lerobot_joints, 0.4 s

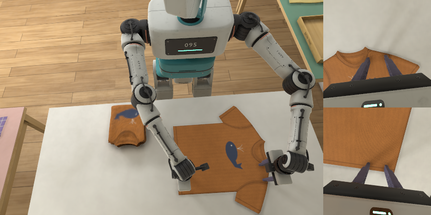R joints 87 -6 -110 28 106 -78 -60, 616 -53 20, 0 0 -100, 100 4 0, 55. L joints 82 34 -91 52 88 -82 -70, 602 326 21, 0 0 -100, 100 4 0, 55. Torso joints 317. Base. Camera 716 -94 1006, -42 -4 -90, 2 100 -5
{"right_j1.pos": 86.6, "right_j2.pos": -5.5, "right_j3.pos": -110.4, "right_j4.pos": 27.7, "right_j5.pos": 106.2, "right_j6.pos": -77.7, "right_j7.pos": -60.2, "right_grip.pos": 43, "left_j1.pos": 81.8, "left_j2.pos": 34.4, "left_j3.pos": -90.6, "left_j4.pos": 52.5, "left_j5.pos": 87.8, "left_j6.pos": -81.8, "left_j7.pos": -69.6, "left_grip.pos": 43, "t1.pos": 317.3, "forward.pos": 0.0, "left.pos": 0.0, "turn_left.pos": 0.0}

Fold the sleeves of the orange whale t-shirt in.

{"right_j1.pos": 85.7, "right_j2.pos": -6.0, "right_j3.pos": -110.3, "right_j4.pos": 26.6, "right_j5.pos": 105.9, "right_j6.pos": -77.3, "right_j7.pos": -60.7, "right_grip.pos": 43, "left_j1.pos": 81.5, "left_j2.pos": 34.2, "left_j3.pos": -90.6, "left_j4.pos": 52.1, "left_j5.pos": 87.7, "left_j6.pos": -81.5, "left_j7.pos": -69.7, "left_grip.pos": 43, "t1.pos": 317.3, "forward.pos": -0.1, "left.pos": 0.0, "turn_left.pos": 0.0}
